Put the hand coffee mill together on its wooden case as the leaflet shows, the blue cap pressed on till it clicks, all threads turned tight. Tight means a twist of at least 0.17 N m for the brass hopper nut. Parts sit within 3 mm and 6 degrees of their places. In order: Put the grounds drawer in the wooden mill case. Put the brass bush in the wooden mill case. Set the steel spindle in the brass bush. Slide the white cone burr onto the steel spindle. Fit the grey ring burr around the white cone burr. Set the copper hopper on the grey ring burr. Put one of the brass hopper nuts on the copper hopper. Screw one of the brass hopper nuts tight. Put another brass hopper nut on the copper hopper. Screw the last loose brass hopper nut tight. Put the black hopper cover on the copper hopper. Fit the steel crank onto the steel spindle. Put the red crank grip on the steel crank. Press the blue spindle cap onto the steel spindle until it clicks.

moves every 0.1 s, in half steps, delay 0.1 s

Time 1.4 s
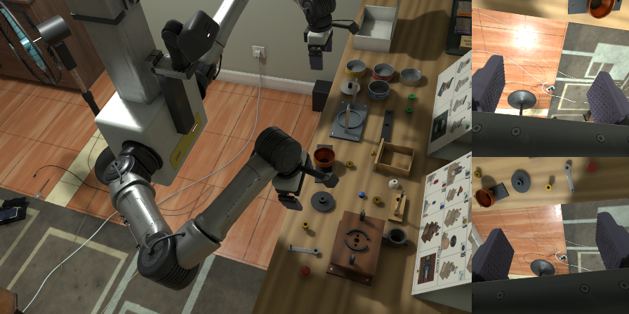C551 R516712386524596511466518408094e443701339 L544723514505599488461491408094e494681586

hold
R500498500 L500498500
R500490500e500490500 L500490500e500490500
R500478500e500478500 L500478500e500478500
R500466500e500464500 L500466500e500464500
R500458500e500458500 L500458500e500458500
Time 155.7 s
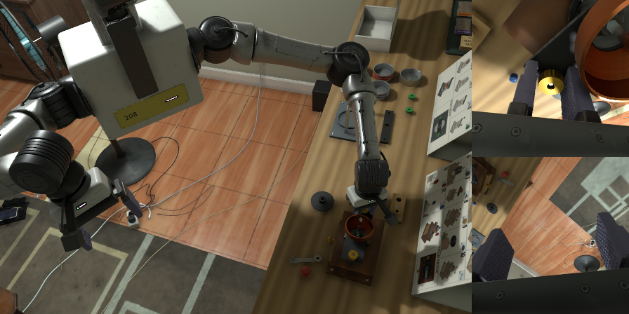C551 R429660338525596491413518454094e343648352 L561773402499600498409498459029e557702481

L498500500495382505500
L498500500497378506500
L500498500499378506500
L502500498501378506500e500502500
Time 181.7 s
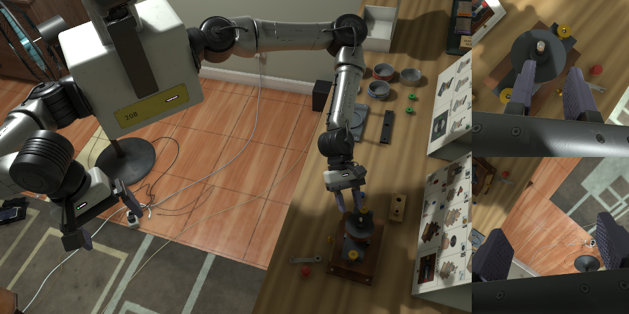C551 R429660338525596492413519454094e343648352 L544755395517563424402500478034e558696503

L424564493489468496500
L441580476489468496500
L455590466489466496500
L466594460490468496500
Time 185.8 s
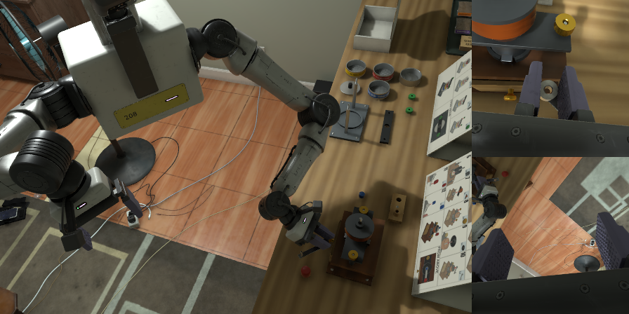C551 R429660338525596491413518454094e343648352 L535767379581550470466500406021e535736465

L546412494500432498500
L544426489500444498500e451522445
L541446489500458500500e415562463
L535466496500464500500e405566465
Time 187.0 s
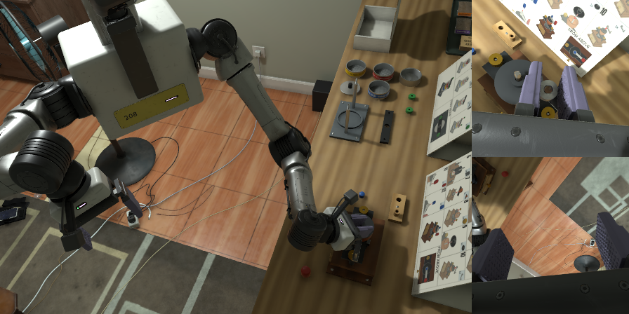C551 R429660338525596491413518454094e343648352 L555744375582550527531500405021e512742441

hold
L501500504
L504500513e496508510
L506502525500498500500e493518519
L507504542e489526529
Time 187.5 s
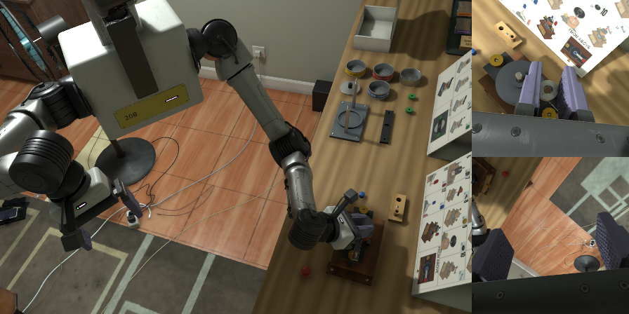C551 R429660338525596491413519454094e343648352 L555744377582550527531500405021e512744443

L508506548500496498500e486532534
L509506542e481528527
L505508527e477524516
L504508511e479516506
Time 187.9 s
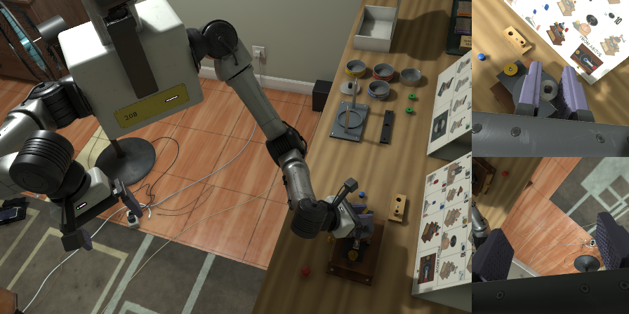C551 R429660338525596492413519454094e343648352 L557745385582549528533500405021e508750449

L502510502e484508499
hold
hold
hold
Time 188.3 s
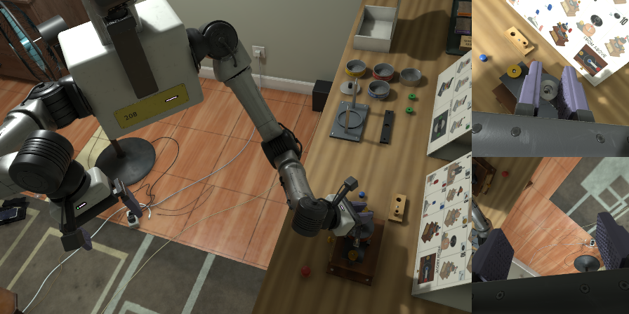C551 R429660338525596491413518454094e343648352 L557746386582549528533500405021e506751449

L500502502
L498502502e486506498
L498506502e478508496
L498510500e478508496
L500514500e480508497
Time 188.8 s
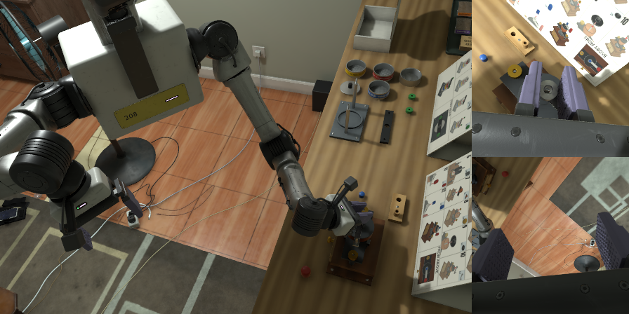C551 R429660338525596491413518454094e343648352 L557747386582549528533500406021e503752448

L500516500e480508497
L500518500e480508499
L500520500e480508499
L500518500e480506499
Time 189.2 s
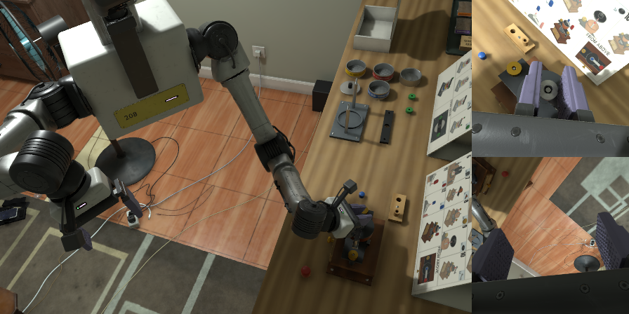C551 R429660338525596491413518454094e343648352 L557751386582549528533500406021e499754448

L498512500e482506497
hold
L500502500
hold
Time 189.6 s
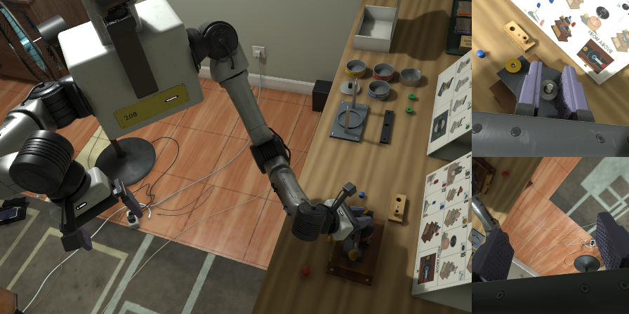C551 R429660338525596491413518454094e343648352 L557753386582549528533500406021e496755448

hold
L500502500500500500510
hold
hold
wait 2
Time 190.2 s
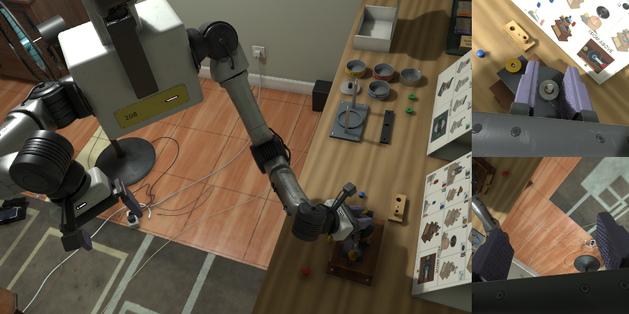C551 R429660338525596491413518454094e343648352 L557753386582549528533500406031e496755448

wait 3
L490494496e481500491
L479486492e463502481
L460480485e442502472
L449480481500506500525e431504474
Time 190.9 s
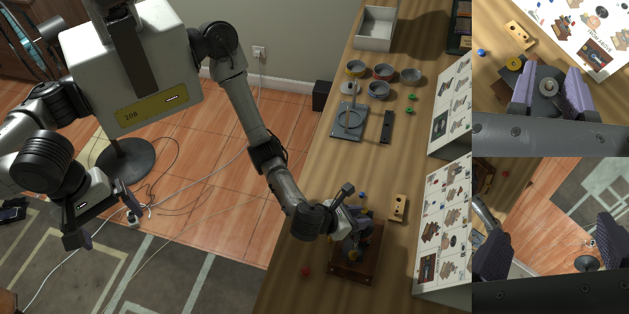C551 R429660338525596491413518454094e343648352 L554751385582549528533500406031e490755444

L441508478500524502500e438518505
L441542478499542504500e454534545
L444564482501554504500
L449568481501562504500
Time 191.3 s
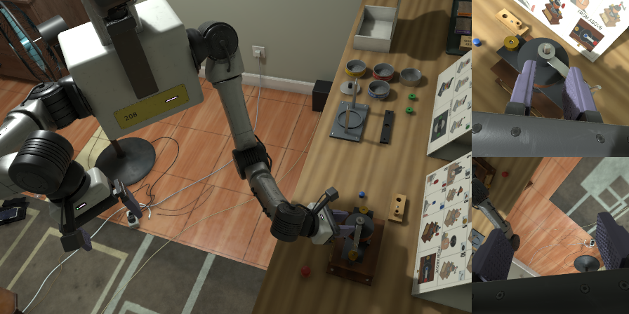C551 R429660338525596491413518454094e343648352 L542755381585551511513500401041e479761451

L451568477501564504500
L453566480499564504500
L451566479501566504500
L450566481501566504500
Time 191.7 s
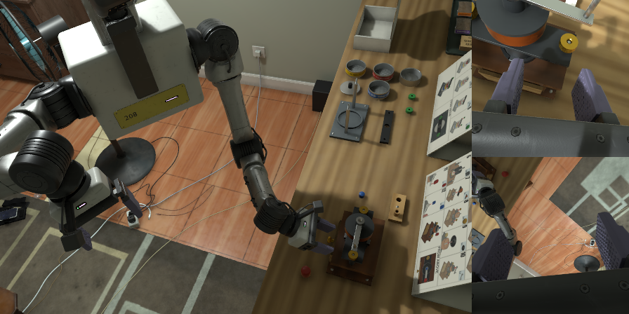C551 R429660338525596491413518454094e343648352 L532769376580554473468500405056e479767468

L449566481501562504500
L450564483503558505500
L454558486503548505500
L463548490502536502500
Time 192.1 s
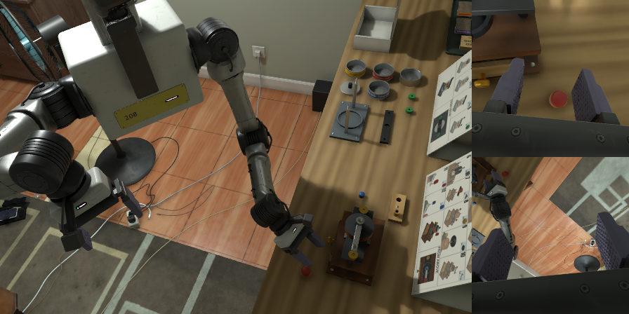C551 R429660338525596492413518454094e343648352 L521782372560556444431501427056e486768480

L475534492502524502500
L485522495502516500500e507498509
hold
L498504500
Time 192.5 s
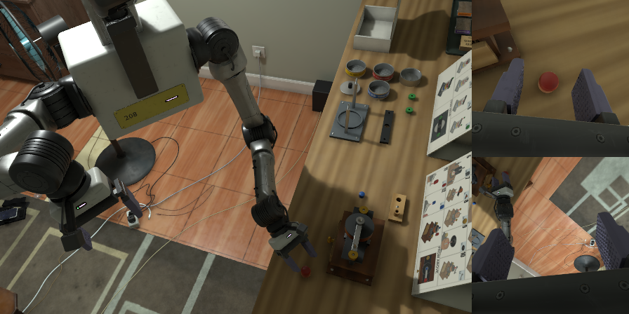C551 R429660338525596491413519454094e343648352 L516788371550557436421501439056e488768482

hold
hold
L503512494500500502493
L506526491498500502485
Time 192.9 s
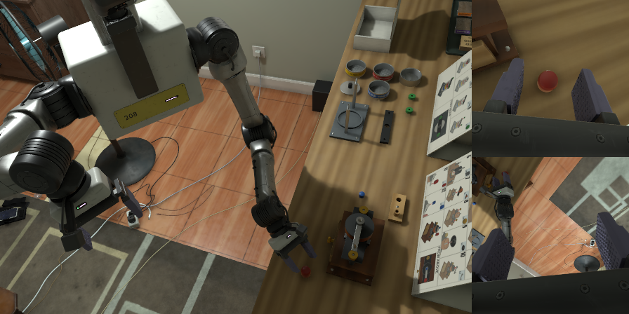C551 R429660338525596491413518454094e343648352 L516789371550558435421500439056e488767482

L508538487
L509540485
L508532487
L505520493
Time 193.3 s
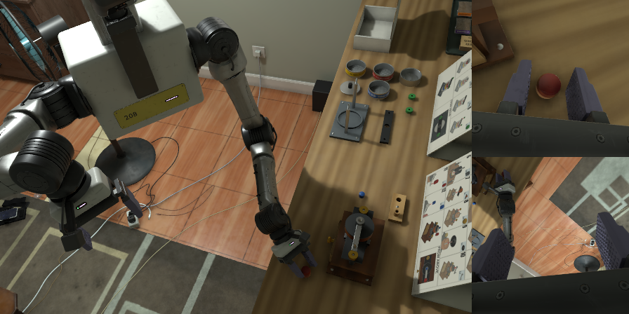C551 R429660338525596491413518454094e343648352 L518797368550557435421499439041e488767479

L502510498
hold
hold
L500498500500500500460
hold
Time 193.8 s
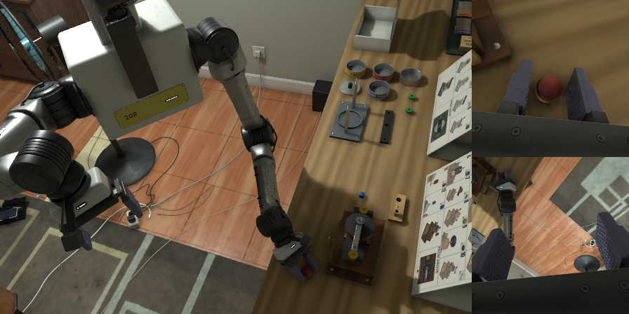C551 R429660338525596491413518454094e343648352 L518798368550557435421499439041e488767479

hold
hold
hold
hold
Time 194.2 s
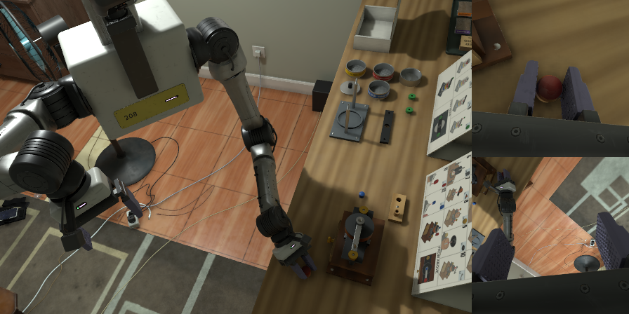C551 R429660338525596491413518454094e343648352 L518798368550557435421499439027e488767479

hold
hold
L500486500
L504468499
L515438496502500500500
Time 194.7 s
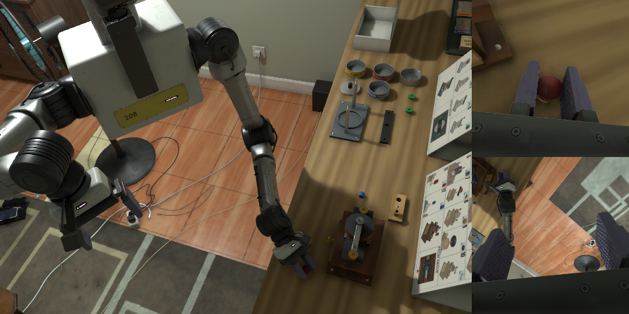C551 R429660338525596491413518454094e343648352 L518795368550557435421500439027e489767479

L528416493e529492487
L536400490502500498500e534488480
L541396489e541484473
L542392489502500498500e546478467
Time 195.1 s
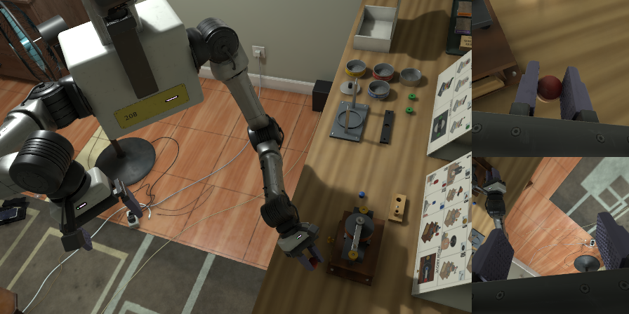C551 R429660338525596491413518454094e343648352 L525776366550558436421501439027e496765476

L542394489504500499500e547476464
L541396489e546472459
L538402490502498498500e542472459
L532414491502500498500e535474463
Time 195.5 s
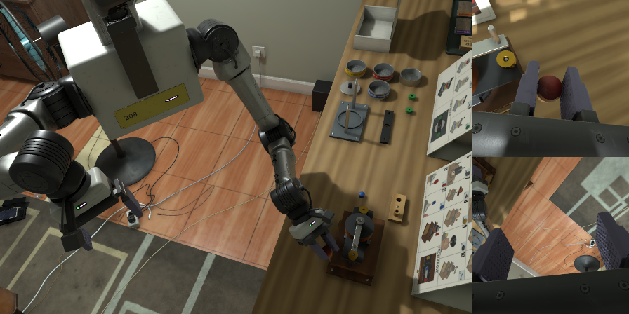C551 R429660338525596491413518454094e343648352 L534752364551559437421503439027e505759468

L525432494
L519454497
L513472498
L504488499
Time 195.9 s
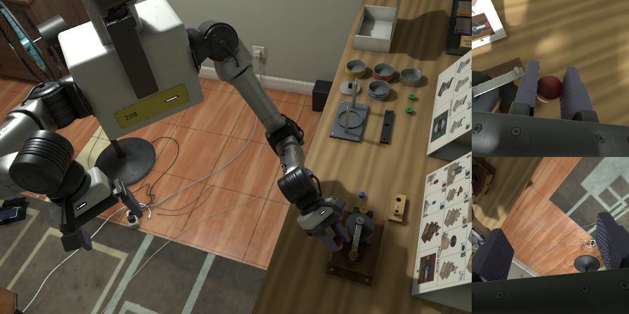C551 R429660338525596491413518454094e343648352 L538743363551559437421504439027e510755464

L500496498
hold
hold
L510500502
L520502503
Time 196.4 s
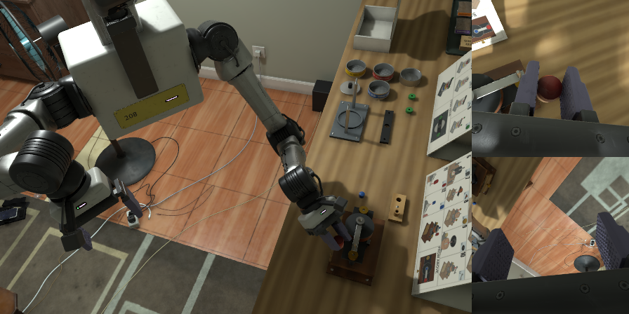C551 R429660338525596491413518454094e343648352 L538743363551559437421504439027e511755463

L538502505
L550504507
L548504506
L535508506
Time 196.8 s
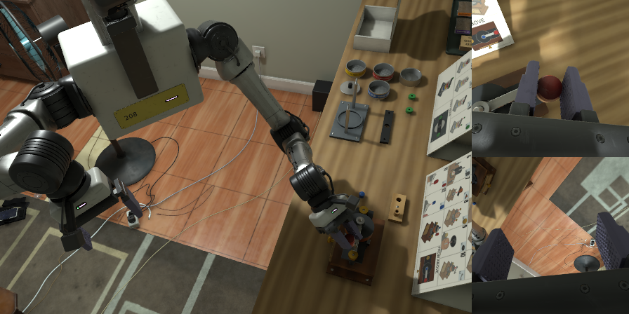C551 R429660338525596491413519454094e343648352 L547744364551559438421504439027e515753465

L518510503e520490512
L506510501e520490512
L502506500e513492506
hold
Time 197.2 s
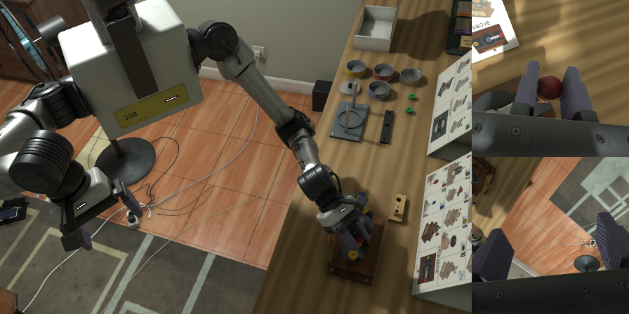C551 R429660338525596491413519454094e343648352 L549745365551559438421504439027e519752468

hold
hold
L498500502
L498502502
L498506502
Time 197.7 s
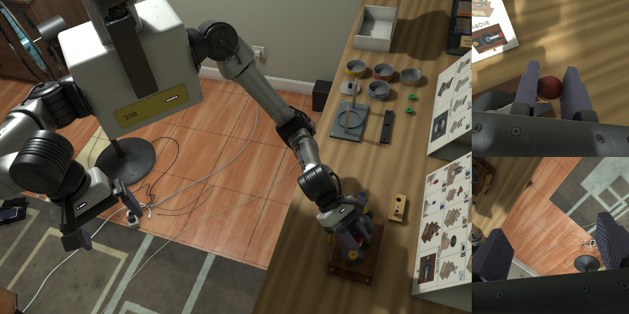C551 R429660338525596491413518454094e343648352 L549746365551559437421504439027e518752468

L500510500
L500514500
L500516500
L500520502
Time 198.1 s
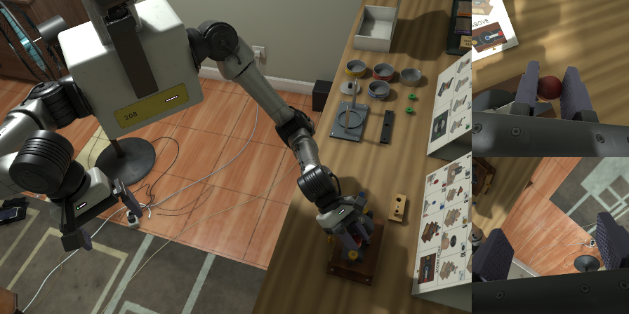C551 R429660338525596491413518454094e343648352 L549748365551559437421504439027e518752469

L500522502
L500518502
L500512500
L500506500
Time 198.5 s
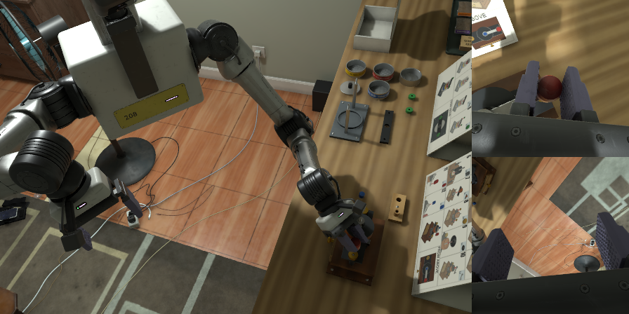C551 R429660338525596491413518454094e343648352 L549752365551559437421504439027e517753470

hold
hold
L500502500502500500510
hold
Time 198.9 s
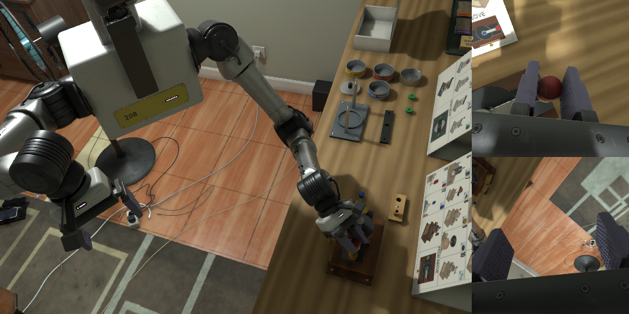C551 R429660338525596491413518454094e343648352 L549752365551559438421504439027e517753470

hold
hold
hold
hold
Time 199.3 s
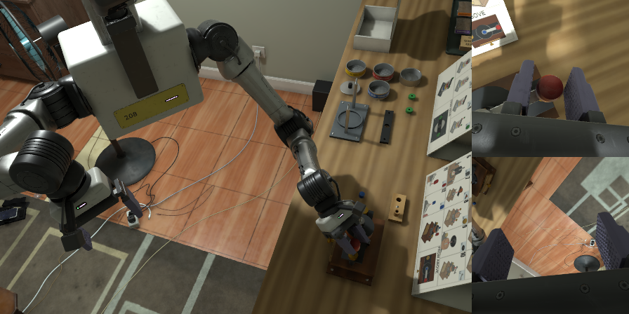C551 R429660338525596491413518454094e343648352 L549752365551560438421504439037e517753470

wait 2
L497486506
L494474511
L490462525500498500500
L485464540500496500500e501506520
